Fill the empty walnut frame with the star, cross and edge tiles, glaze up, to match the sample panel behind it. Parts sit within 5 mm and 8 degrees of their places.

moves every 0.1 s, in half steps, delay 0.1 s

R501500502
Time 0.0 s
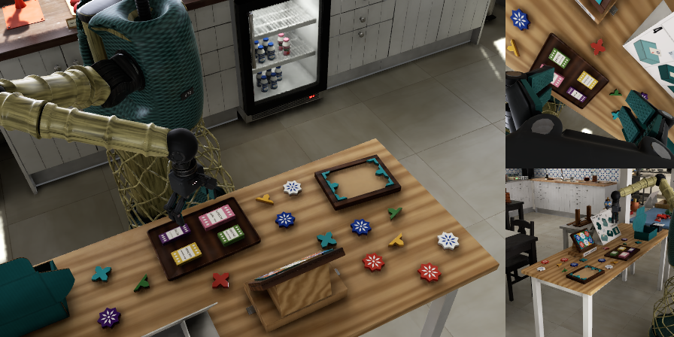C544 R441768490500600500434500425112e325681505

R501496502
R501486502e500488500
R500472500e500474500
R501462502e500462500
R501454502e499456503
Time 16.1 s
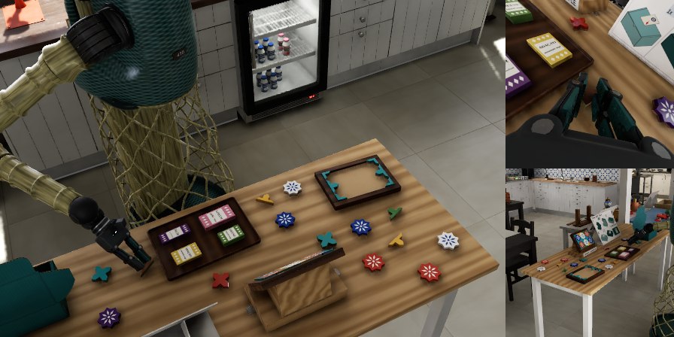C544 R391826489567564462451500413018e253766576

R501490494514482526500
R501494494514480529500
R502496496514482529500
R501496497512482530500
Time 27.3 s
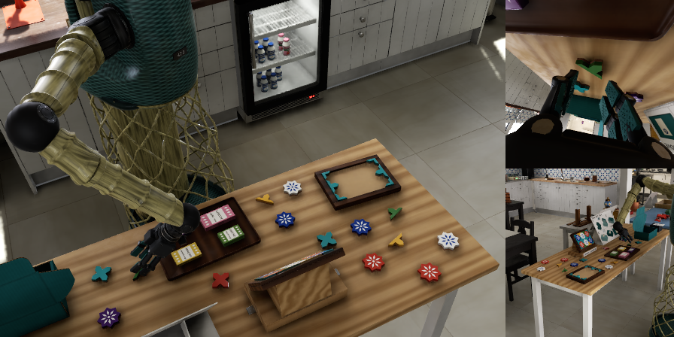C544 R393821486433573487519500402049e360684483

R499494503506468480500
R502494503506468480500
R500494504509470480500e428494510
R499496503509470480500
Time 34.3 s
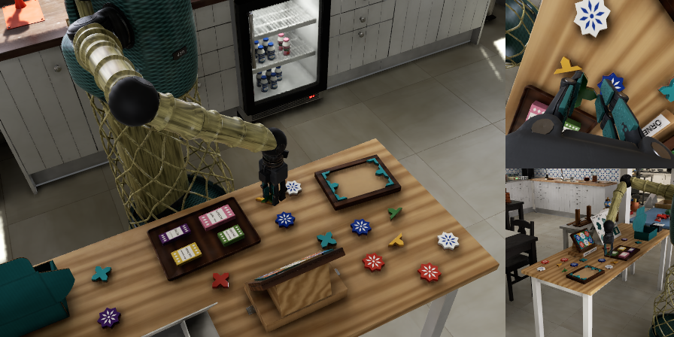C544 R499815546499600500565501424033e420680498

R600498553499514498500e581520546
R600498553499514498500e579518549
R599500551499514498500e575522552
R600500553499514498500e576524556
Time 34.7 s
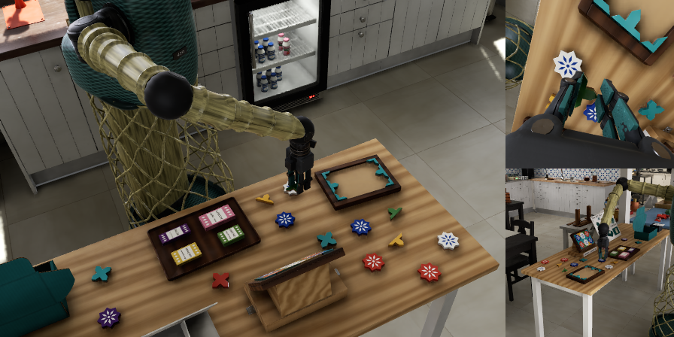C544 R521816557499600500557500418033e438684509

R599500551500514500500e571528557
R599500551501514497500e568528559
R597500552501514497500e566526563
R593498550499512498500e562526565
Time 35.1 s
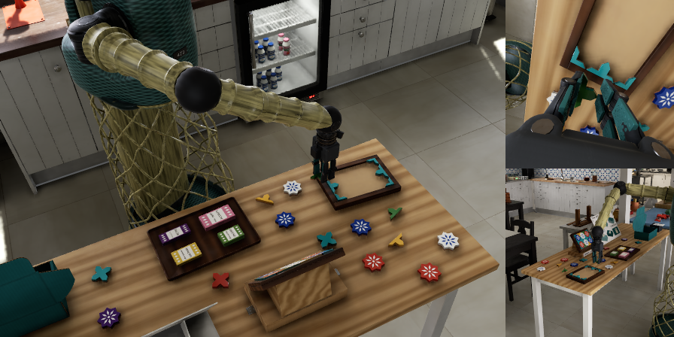C544 R542816569499600500547501412033e454690521

R588498546499512498500e556530562
R579502542499512498500e550528561
R571502538499510498500e544524558
R561504532499508498500e537528550
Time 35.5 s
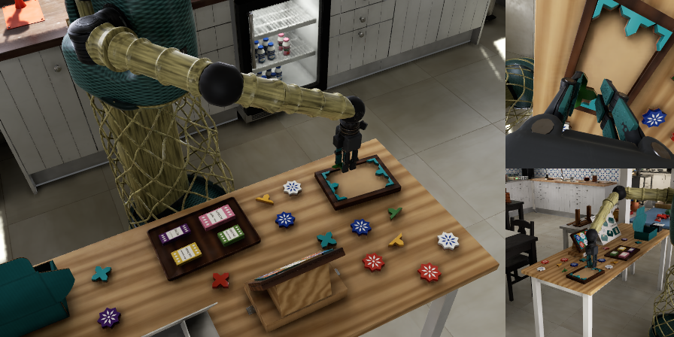C544 R561816580499600500539500408033e467697535

R552506526499506498500
R542510521499506498500
R533510515499506498500
R521514510
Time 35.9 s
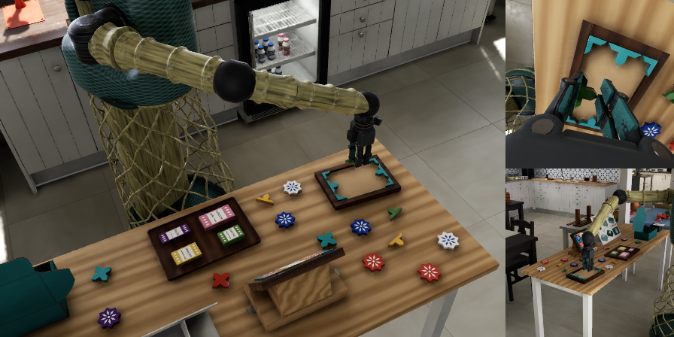C544 R573817586499600500534500406033e474703546

R511516507
R504514502
R502508499
hold
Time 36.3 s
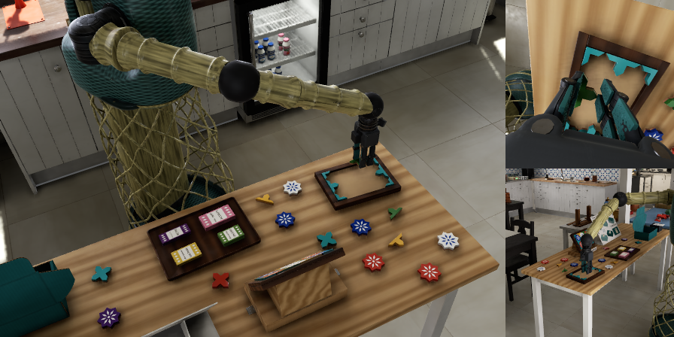C544 R576820588500600500532500405033e476706550

hold
hold
R500506507
R500514512500502500500
R502514511
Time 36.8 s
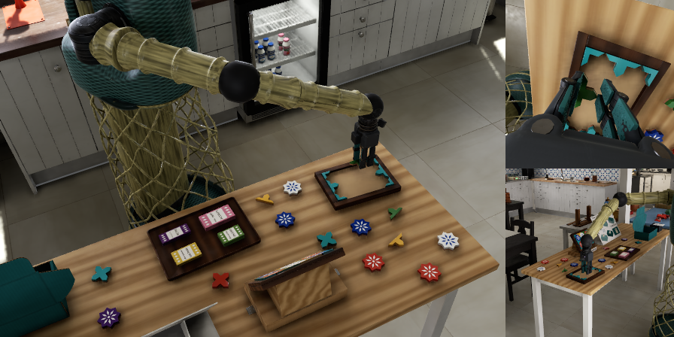C544 R576821588500600500532500405033e476706550

R502510506
R499506503
R498504501
R498508501494500499500
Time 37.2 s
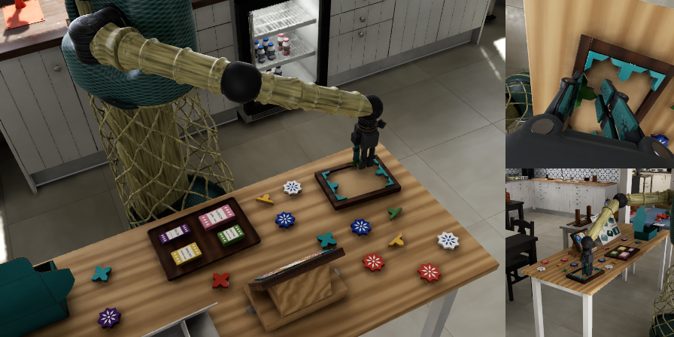C544 R576824590500600500532500405033e477708552

R499514503488500496500e505496511
R499514506487500494500
R499510506488500496500
R499504503
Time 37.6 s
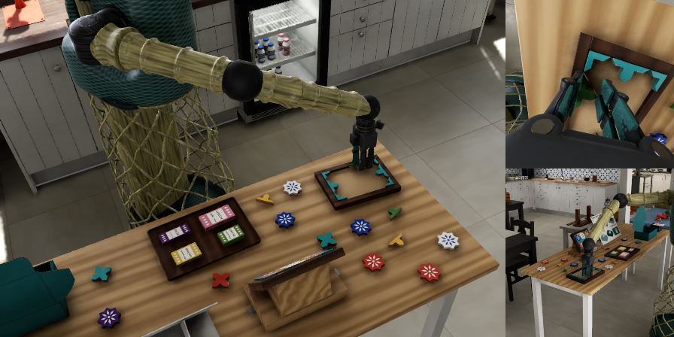C544 R576826590502600493531493405033e478708554

R499502503497500499500
hold
hold
R500502500500500500510
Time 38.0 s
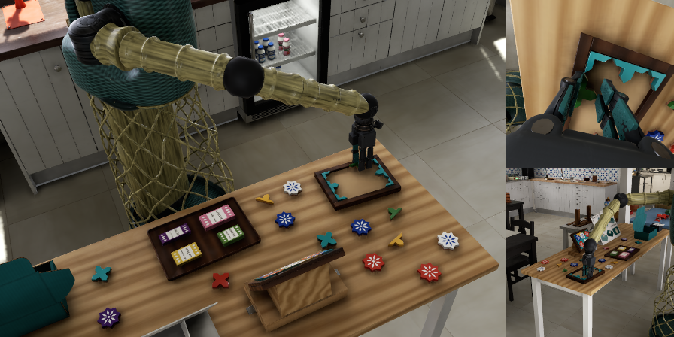C544 R576826590503599490531490406033e479706555

R500502500500500500505
hold
hold
hold
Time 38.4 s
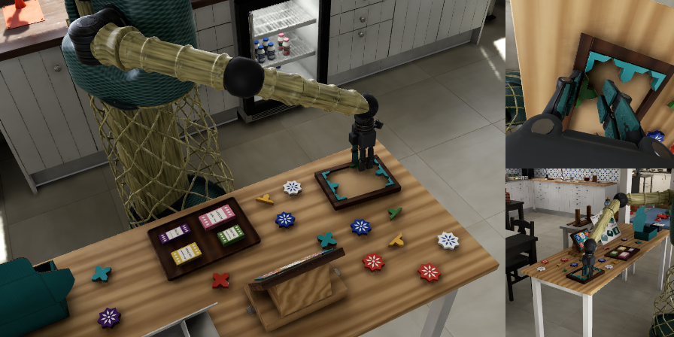C544 R576826591503599490531490406038e479706555

hold
R495480496500502500500
R486460490500506500540
R462456470501510502540e473454453
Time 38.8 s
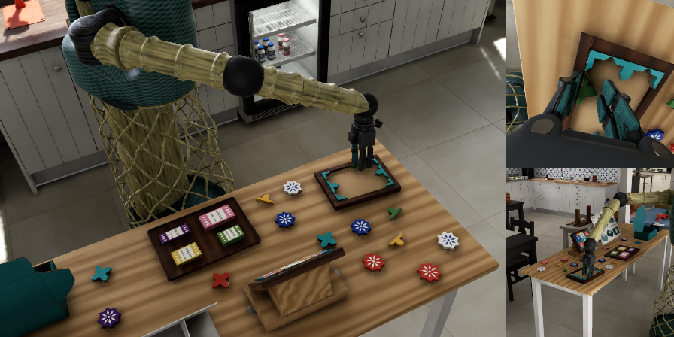C544 R575824590503599490530490405038e479705555

R435468449504516502540e458454430
R418484434504520502524e446456418
R414498431504520502500e444462422
R412508433504520502500e444474427
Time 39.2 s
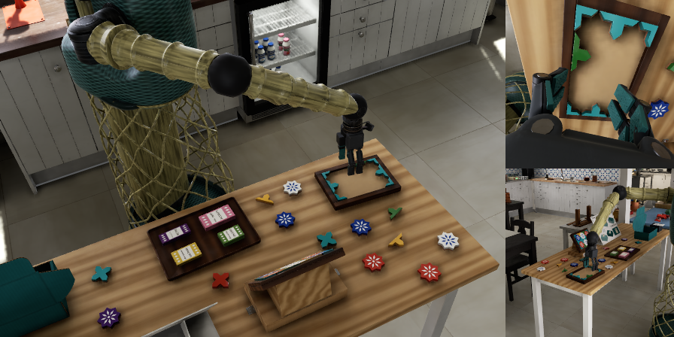C544 R561818579502600492519492402080e471695542

R413506430506520501500e438476425
R411506431506520501500e436476429
R413504430503520501500e438478435
R414506431504520502500e434482437
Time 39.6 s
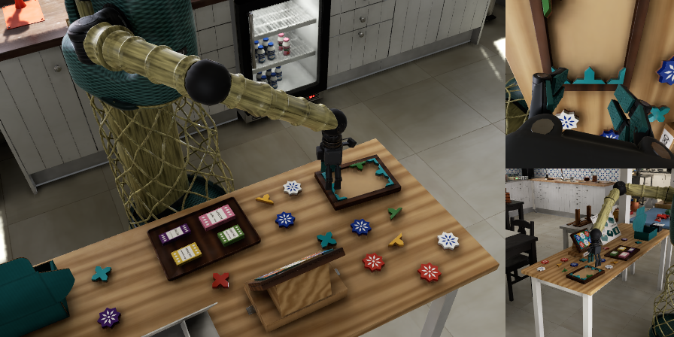C544 R543820564501600495504495400080e458689526

R414508431506520501500e430484438
R414506431506520501500e426484440
R415506433503520501500e427486445
R421508439503518501500
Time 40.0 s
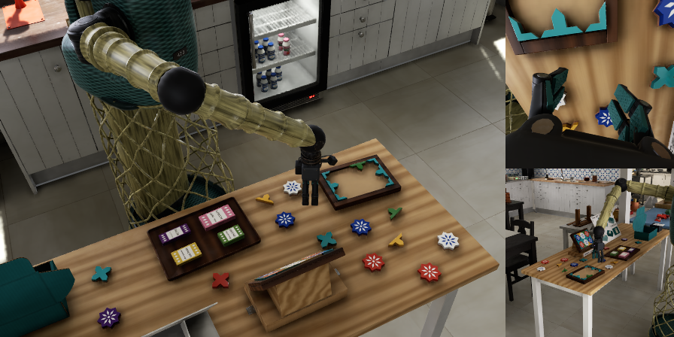C544 R524821548500600498489498401080e443684512

R432506446503516501500
R442504454503512501500e445494466
R452502462503510501500e454498472
R462502470501508502500e467498481
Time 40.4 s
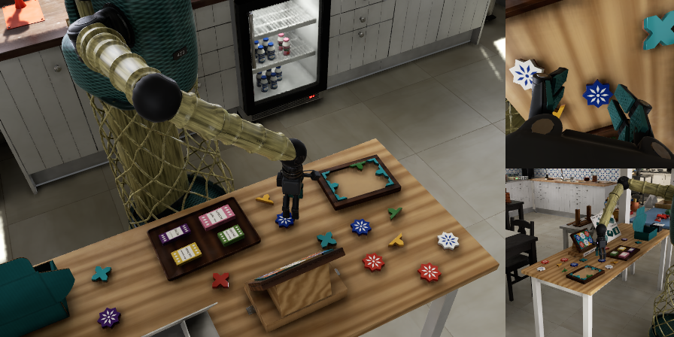C544 R510822537500600500478500402080e430682503

R473502479
R484502489500502500500
R491500494
hold
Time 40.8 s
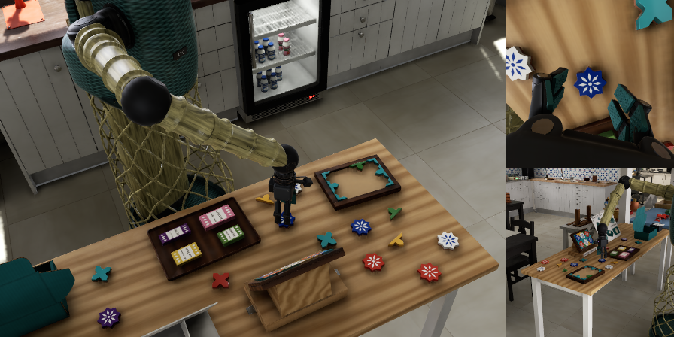C544 R505823533500600500475500403080e424681500

hold
hold
R500514500
R498528501
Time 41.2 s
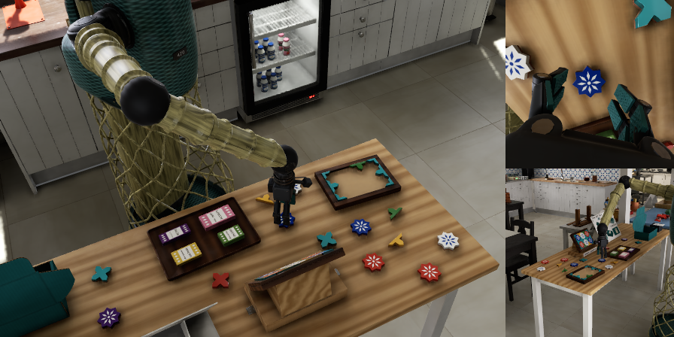C544 R505823533500600500475500403080e424681500

R498532501
R499526503e507522500
R499520503
R500516500500502500500
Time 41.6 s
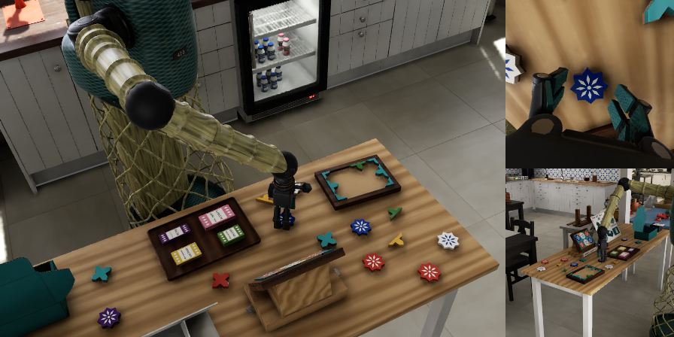C544 R505829533500600500475500403080e426685500

R500510500
R501506502
hold
hold
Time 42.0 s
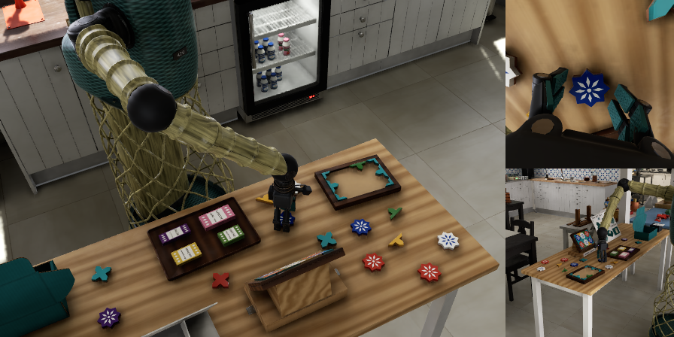C544 R505831533500600500474500403080e426687500

R500500500500500500471
hold
hold
hold
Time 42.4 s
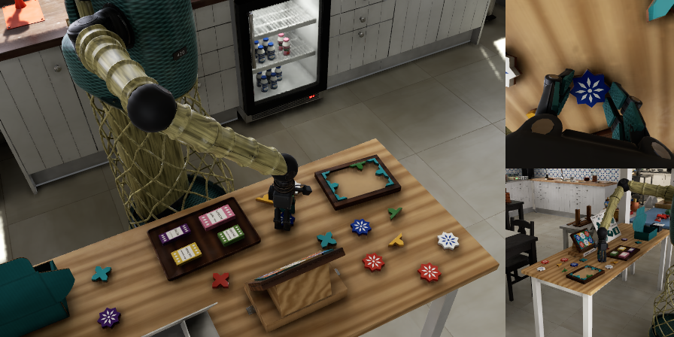C544 R505831533500600500474500403062e426687500

hold
hold
R501476502500498500500
R507452507e494470502
R526436526500496500500e506464510
